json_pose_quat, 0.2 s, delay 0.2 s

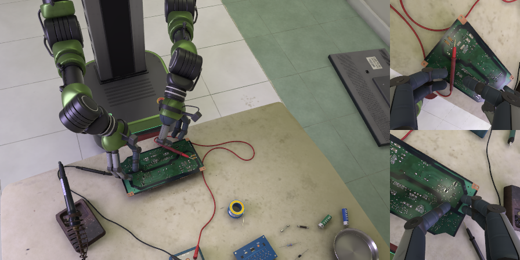R 753 -167 40, 58 13 -81, 53 -81 25, 19, tips 0 -17 144, 12 19 146, -12 20 147. L 714 -24 58, 34 -7 -94, 56 -78 27, 25, tips 0 22 130, 12 -20 130, -12 -20 130. Camera 1222 -238 971, -48 27 -84, 37 92 8
{"right": {"position": [0.753, -0.167, 0.040], "rotation": [0.034, 0.900, 0.307, 0.309], "gripper": 0.019, "thumb": [0.000, -0.017, 0.144], "index": [0.012, 0.019, 0.146], "middle": [-0.012, 0.020, 0.147]}, "left": {"position": [0.714, -0.024, 0.058], "rotation": [0.091, 0.931, 0.318, 0.152], "gripper": 0.025, "thumb": [0.000, 0.022, 0.130], "index": [0.012, -0.020, 0.130], "middle": [-0.012, -0.020, 0.130]}}

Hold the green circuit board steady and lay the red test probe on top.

{"right": {"position": [0.753, -0.166, 0.037], "rotation": [0.034, 0.900, 0.307, 0.307], "gripper": 0.029, "thumb": [0.000, -0.028, 0.148], "index": [0.012, 0.019, 0.147], "middle": [-0.012, 0.019, 0.147]}, "left": {"position": [0.722, -0.025, 0.036], "rotation": [0.053, 0.941, 0.317, 0.107], "gripper": 0.021, "thumb": [0.000, 0.020, 0.129], "index": [0.012, -0.019, 0.130], "middle": [-0.012, -0.019, 0.130]}}
